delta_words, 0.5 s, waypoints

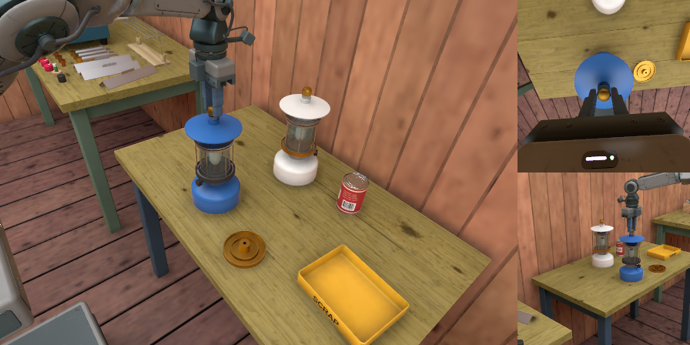R -83 379 692, 0 100 0, 61 0 -79, 27. Base. Camera 661, 3 63 78, 100 -5 0

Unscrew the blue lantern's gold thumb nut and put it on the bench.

R left 1 down 1 away 1 cw 30 open 6 B500500500
